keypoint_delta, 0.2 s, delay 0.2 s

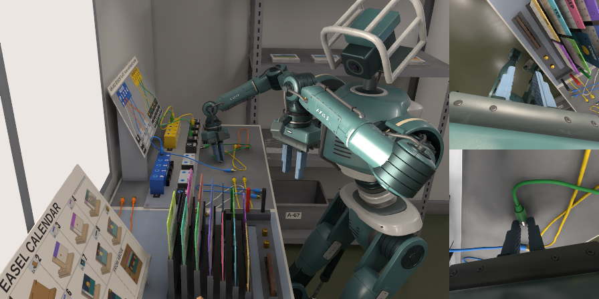R -6 785 1654, 20 95 -25, 77 0 63, 14. L 174 486 962, 0 100 -1, -61 1 79, 32. Base. Camera 807, 1 41 91, 100 -2 0

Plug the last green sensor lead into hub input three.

R500499500490500492510500508 B500500500
